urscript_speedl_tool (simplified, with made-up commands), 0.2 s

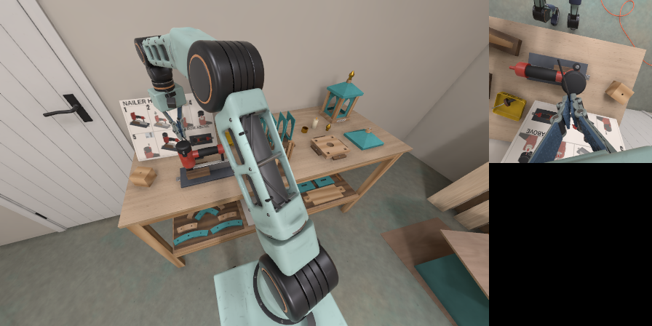R -256 393 538, 0 100 0, -73 0 -69, 3. Base. Camera 618, 0 72 69, 100 0 0

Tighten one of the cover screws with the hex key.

speedl(in_tool([-0.002, 0.011, 0.000, 0.01, -0.03, 2.21]), a=5)
rq_move(255)
set_base([0.000, 0.000, 0.00])
